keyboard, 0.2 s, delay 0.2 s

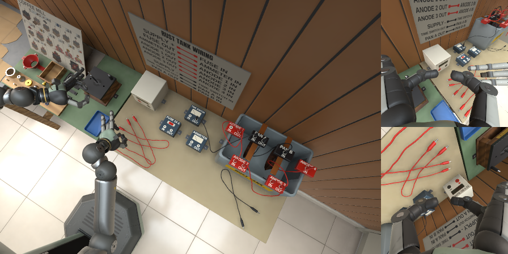R -329 1017 259, 13 82 56, -53 -42 74, 22, tips 0 -21 129, 23 101 131, 0 19 131, -23 95 135. L -443 901 405, 86 43 27, 31 -1 -95, 22, tips 0 21 129, 23 -102 130, 0 -19 131, -23 -101 131. Base. Camera 1969, -1 96 27, 100 1 0

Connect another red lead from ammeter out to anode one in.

R> a7 f15 w1 k2 q8 l2 x1 L> x1
